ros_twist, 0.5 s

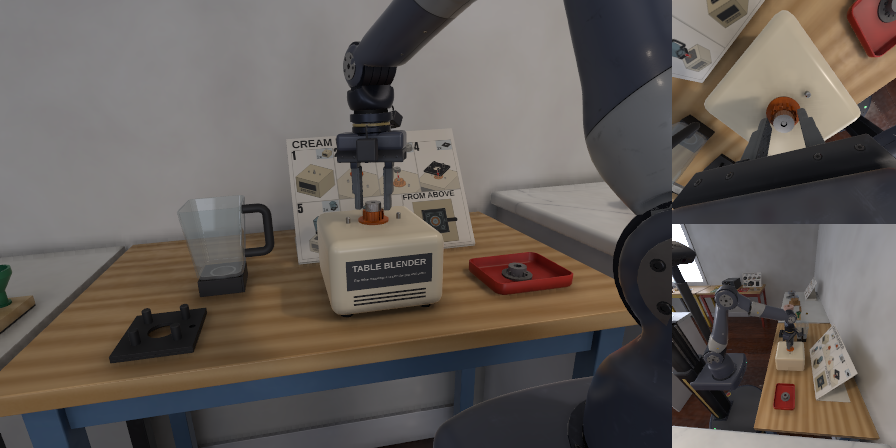R 518 117 170, 0 0 -100, -48 -87 0, 40. Camera -112 303 335, 94 -17 -29, -20 -98 -5

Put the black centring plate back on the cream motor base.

twist: {linear: {x: -0.002, y: 0.009, z: 0.037}, angular: {x: 0.00, y: 0.00, z: 0.06}}
gripper: {position: 0.040}
